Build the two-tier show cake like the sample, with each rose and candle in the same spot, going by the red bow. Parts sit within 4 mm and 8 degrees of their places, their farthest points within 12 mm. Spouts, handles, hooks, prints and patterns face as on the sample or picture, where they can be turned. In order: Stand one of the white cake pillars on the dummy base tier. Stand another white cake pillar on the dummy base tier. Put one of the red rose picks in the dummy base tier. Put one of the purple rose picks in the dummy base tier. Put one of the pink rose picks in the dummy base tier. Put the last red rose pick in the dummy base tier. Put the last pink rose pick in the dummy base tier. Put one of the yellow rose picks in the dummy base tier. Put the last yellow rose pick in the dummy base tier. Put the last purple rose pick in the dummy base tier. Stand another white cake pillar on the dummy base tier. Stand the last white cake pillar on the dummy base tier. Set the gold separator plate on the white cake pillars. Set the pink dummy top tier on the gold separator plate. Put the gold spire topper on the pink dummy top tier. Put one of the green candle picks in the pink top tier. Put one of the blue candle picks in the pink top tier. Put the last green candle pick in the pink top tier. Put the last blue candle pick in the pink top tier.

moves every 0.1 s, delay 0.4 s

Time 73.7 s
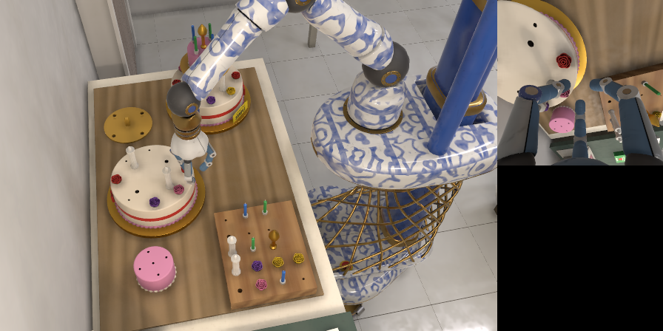C552 R467764446500600500584500445035t500474646i522513646m478513647e523657486

R534498446500487500500
R535497446499488500500
R535498447499488500500
R533499448499489500500
R531501452500490500500
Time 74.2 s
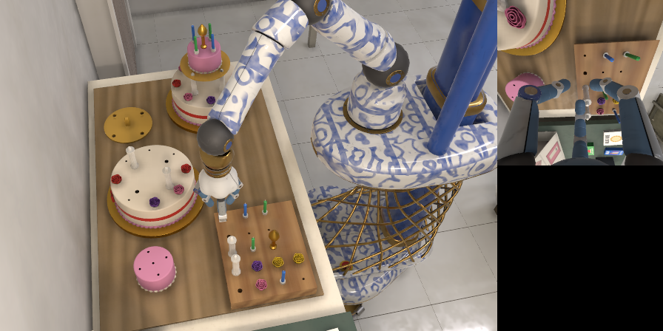C552 R486763417500600501594500467035t500474646i522513646m478513647e528656473

R527504459500492500500
R519507470499495500500
R512509481499497500500
R506509491
R502507497
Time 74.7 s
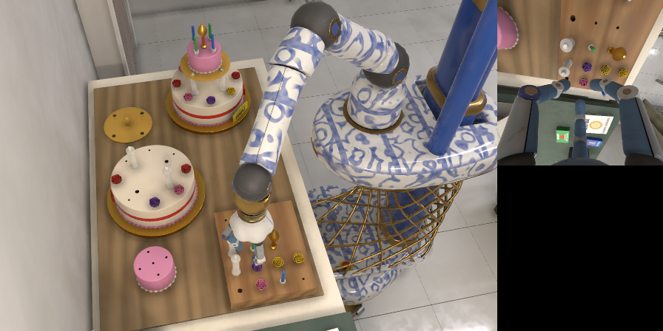C552 R504763390500600501599500487035t500474646i522513646m478513647e532660458

R500504500
hold
hold
R499500500
hold
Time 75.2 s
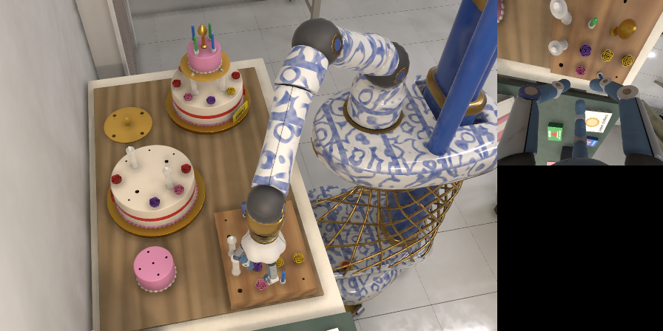C552 R509767383500600501600500491035t500474646i522513646m478513647e533664451

hold
hold
R500507501
R500516501
R500526500
R500533500
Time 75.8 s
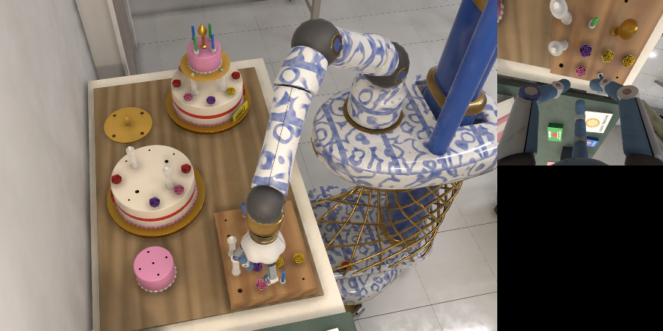C552 R509767383500600500600500490035t500474646i522513646m478513647e532665451

R500536500
R500533500
R500524500
R500515500
R500507500
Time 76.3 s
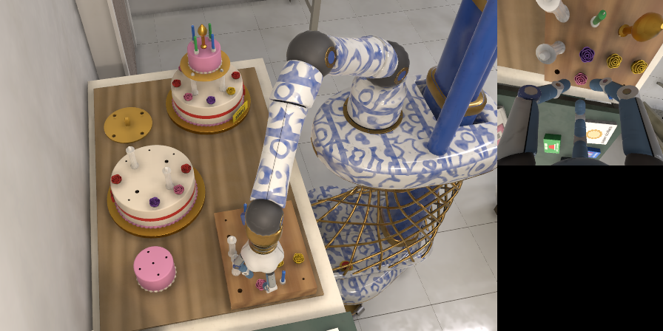C552 R509780383500600501600500490035t500474646i522513646m478513647e530670448

hold
R500500501500500499500
hold
hold
Rt500502500i498499500m503498499
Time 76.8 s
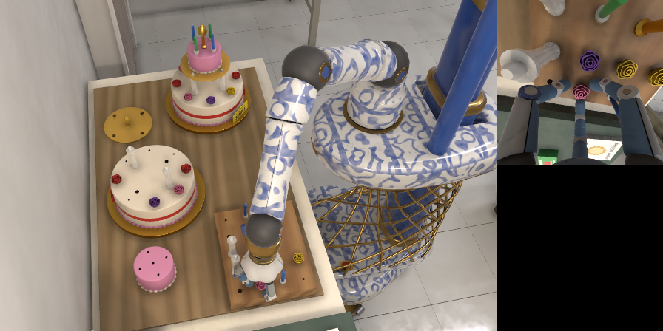C552 R509789383500600500600500491035t500474646i522513646m478513647e528676445

Rt500504500i497498500m505497499
Rt500504501i497498501m505497500
Rt500504500i496498500
Rt500505500i496498500m504498500
Rt500506500i495498500m504497500
Rt500503500i499500500m501499500
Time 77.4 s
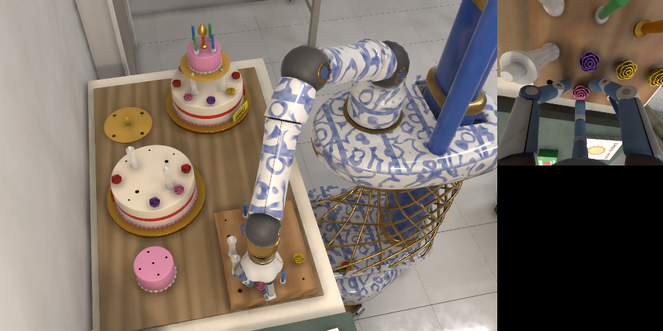C552 R509790383501600500600499491031t500476646i521512646m480512646e528676445

Rt500504498i494496497m506496497
Rt500509495i488492493m513492493
Rt500513493i483490490m517490490
Rt500512494i484491491
hold
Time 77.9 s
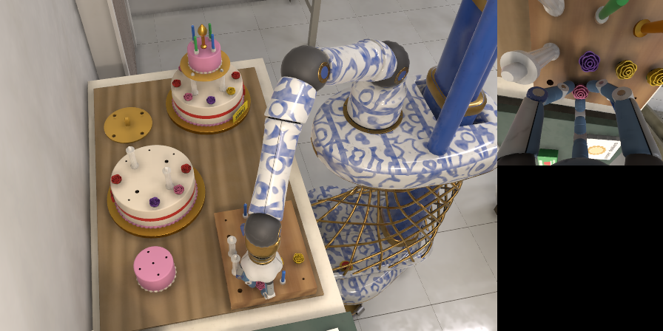C552 R509789383501600500600500491023t500481647i517510647m483510647e528676445

hold
R500489500
R500476500500501500500
R499461503500505501500
R497452506500511500500
R492452514500520500500
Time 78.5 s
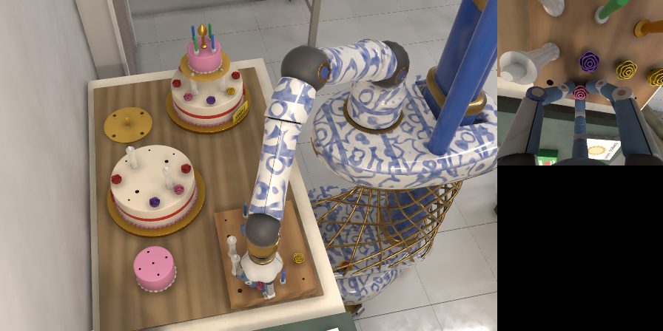C552 R509790383501600500600499491020t500482646i516509646m485509646e528676445

R486459522500528500500
R482470528501531499500
R480480532501532499500
R479489533500532500500
R478495533500532500500
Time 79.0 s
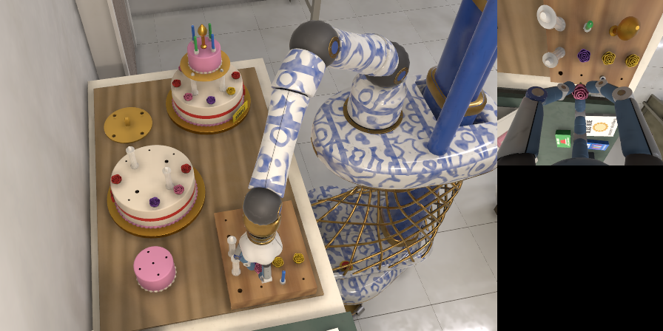C552 R507769386500600500596500474020t500482646i516509646m485509646e532664452

R479499532501532499500
R479500531500532500500e502494507
R480500531500532500500
R481500531501532500500
R481501530501531500500
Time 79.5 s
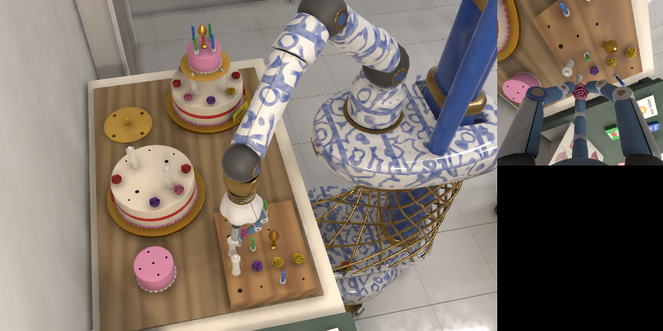C552 R497759401500600500569500428020t500482646i516509646m485509646e535655462

R481501529500531500500
R481500529500532500500
R481500529500532500500
R481500529501532500500
R481501530501532500500
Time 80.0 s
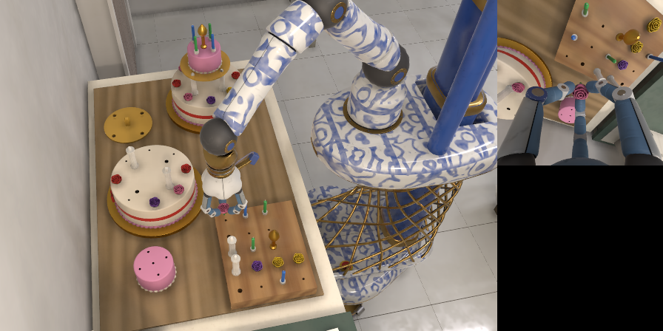C552 R485760419500600500510500401020t500482646i516509646m485509646e535652466

R481501530500531500500
R481501530500532500500i485491492m516492491
R480500531500532501500
R479500532500532501500
R478500534500532500500
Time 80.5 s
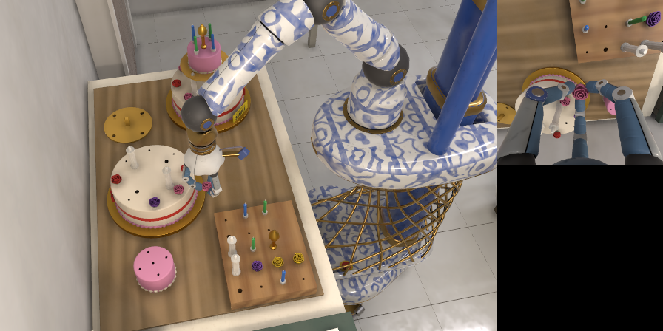C552 R474760435500600500452501413020t500482646i516509646m485509646e533653470

R478501535500532500500
R477503536501532500500
R476504537501531500500
R477506535500527500500
R480509531500522501500
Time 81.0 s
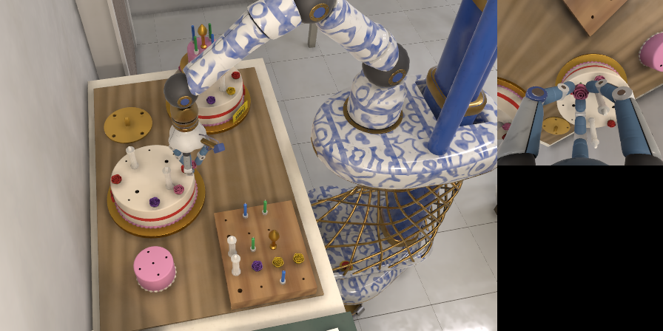C552 R464760450500600500413500450020t500482646i517509646m485509646e529655473

R487511521500513501500
R494512510500505500500
R498510504
R499507501
R500503500500500501500
